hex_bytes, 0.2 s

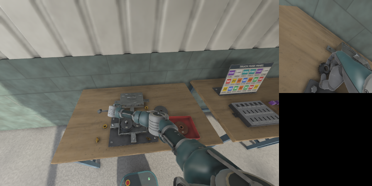R -214 740 445, -8 100 1, -8 -2 100, 19, tips 17 22 108, 17 68 107, 6 43 66, -10 41 59, -21 40 53. Base. Head -8 47. Camera 1568, 0 73 68, 100 0 0

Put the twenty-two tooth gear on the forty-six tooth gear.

7C678D709800800800F6E8068087F280080080080080D7DC8008008007FA80C7EF800800800800800
